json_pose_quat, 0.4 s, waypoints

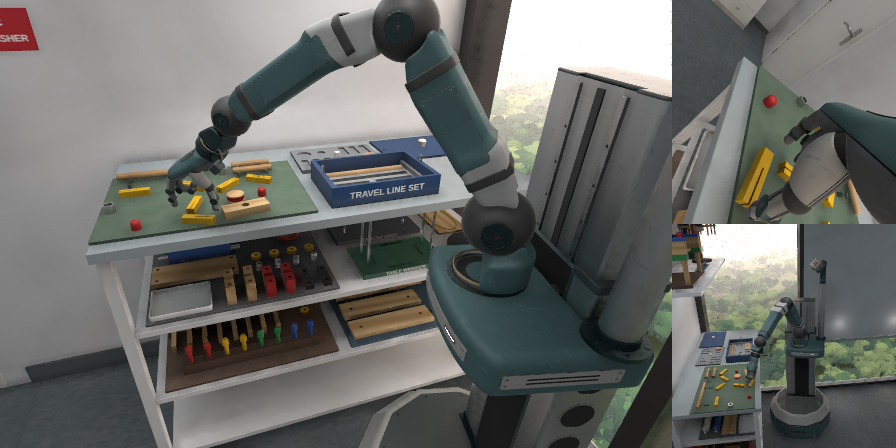R 624 -258 58, -1 -17 -98, 98 -22 3, 54, tips 15 -1 124, 15 94 126, 6 43 74. Base. Camera 378 573 460, -7 -87 -49, -100 8 1
{"arm": {"position": [0.624, -0.258, 0.058], "rotation": [0.065, 0.779, 0.621, -0.059], "gripper": 0.054, "thumb": [0.015, -0.001, 0.124], "index": [0.015, 0.094, 0.126], "middle": [0.006, 0.043, 0.074]}, "base": [0.000, 0.000, 0.000]}

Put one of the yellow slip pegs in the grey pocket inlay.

{"arm": {"position": [0.621, -0.258, 0.027], "rotation": [0.079, 0.747, 0.654, -0.090], "thumb": [0.015, 0.000, 0.124], "index": [0.015, 0.094, 0.125]}}
